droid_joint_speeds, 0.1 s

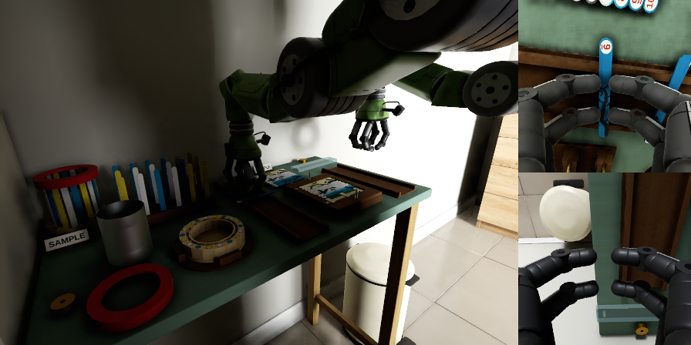R joints 8 -17 58 70 124 143 25, 465 -248 70, 0 0 -100, -2 100 0, 12, tips 18 -14 131, 18 14 130, -18 14 131, -18 -14 130. L joints -8 3 53 38 38 -114 53, 551 135 10, 0 0 -100, -99 -13 0, 6, tips 18 11 131, 18 -11 131, -18 -11 131, -18 11 131. Torso joints 708. Base. Camera -18 440 280, 81 -50 -33, -54 -84 -4

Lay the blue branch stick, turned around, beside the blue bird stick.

[0.00, 0.00, 0.00, 0.00, 0.00, 0.00, 0.00, 0.91, 0.000, 0.000, 0.000, 0.000, 0.000, 0.000, 0.000, 0.000, 0.000, 0.000, 0.000, 0.000, 0.00, 0.00, 0.00, 0.00, 0.00, 0.00, 0.00, 1.00, 0.000, -0.023, -0.007, 0.000, 0.032, -0.016, 0.000, 0.032, -0.016, 0.000, -0.032, -0.016, 0.000, 0.000, 0.000, 0.00]
